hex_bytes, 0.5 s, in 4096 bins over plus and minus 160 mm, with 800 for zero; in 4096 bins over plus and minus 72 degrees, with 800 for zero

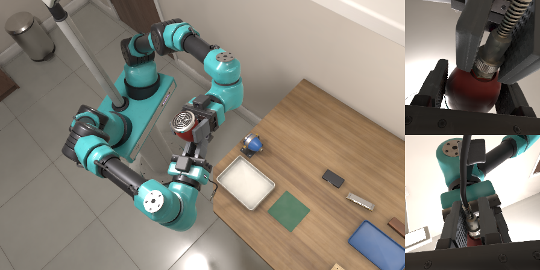R -143 801 411, 30 -10 95, -93 21 31, 18. L -162 734 412, -54 -33 -77, 84 -21 -49, 60. Camera 1396, -14 87 47, 99 16 0

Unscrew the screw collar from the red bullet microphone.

7F17DE809B267F878BFF980080080080080080076E
